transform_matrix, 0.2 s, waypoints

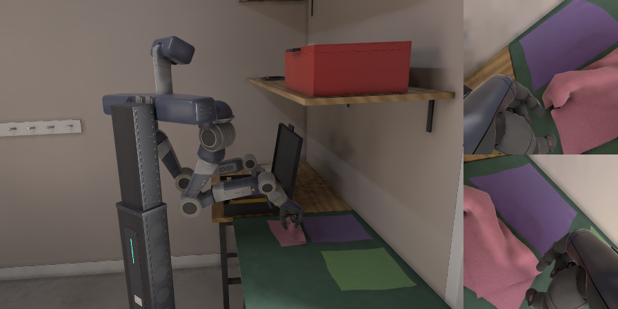R 333 -353 77, 2 5 -100, 85 -52 -1, 15, tips 15 26 124, 15 68 125, 6 44 74, -9 40 66, -22 39 60. L 464 -190 82, -4 -3 -100, -72 69 1, 15, tips 15 -26 125, 15 -68 126, 6 -43 74, -10 -40 66, -21 -39 59. Base. Camera -807 -1072 721, 72 65 -25, 66 -75 -4
right matrix: 0.519 0.854 0.020 0.333 0.853 -0.520 0.049 -0.353 0.052 -0.009 -0.999 0.077; gripper: 0.015; thumb: 0.015 0.026 0.124; index: 0.015 0.068 0.125; middle: 0.006 0.044 0.074; ring: -0.009 0.040 0.066; little: -0.022 0.039 0.060
left matrix: -0.690 -0.723 -0.042 0.464 -0.722 0.691 -0.034 -0.190 0.054 0.007 -0.999 0.082; gripper: 0.015; thumb: 0.015 -0.026 0.125; index: 0.015 -0.068 0.126; middle: 0.006 -0.043 0.074; ring: -0.010 -0.040 0.066; little: -0.021 -0.039 0.059
base: 0.000 0.000 0.000

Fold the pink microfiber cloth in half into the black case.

right matrix: 0.518 0.855 0.019 0.327 0.854 -0.518 0.050 -0.351 0.053 -0.010 -0.999 0.075; gripper: 0.016; thumb: 0.015 0.025 0.125; middle: 0.006 0.044 0.073; ring: -0.009 0.040 0.065
left matrix: -0.689 -0.723 -0.044 0.457 -0.723 0.690 -0.034 -0.184 0.055 0.009 -0.998 0.076; gripper: 0.016; thumb: 0.016 -0.026 0.125; index: 0.015 -0.069 0.126; middle: 0.006 -0.044 0.074
